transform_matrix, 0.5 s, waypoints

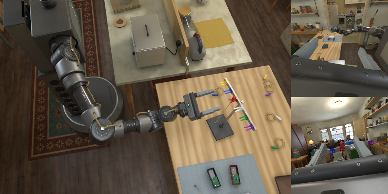R 657 -626 377, 93 -8 35, -9 -100 2, 73. L 453 121 540, 3 -99 -11, -96 0 -28, 110. Base. Camera 291 -953 1263, 9 42 -90, 97 -25 -2
right matrix: -0.344 -0.093 0.934 0.657 0.051 -0.995 -0.080 -0.626 0.938 0.020 0.347 0.377; gripper: 0.073
left matrix: -0.276 -0.961 0.030 0.453 -0.111 0.001 -0.994 0.121 0.955 -0.277 -0.107 0.540; gripper: 0.110
base: 0.000 0.000 0.000

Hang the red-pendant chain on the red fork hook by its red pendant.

right matrix: -0.350 -0.093 0.932 0.652 0.056 -0.995 -0.079 -0.625 0.935 0.024 0.354 0.377; gripper: 0.110
left matrix: -0.274 -0.961 0.031 0.454 -0.112 0.000 -0.994 0.121 0.955 -0.276 -0.107 0.540
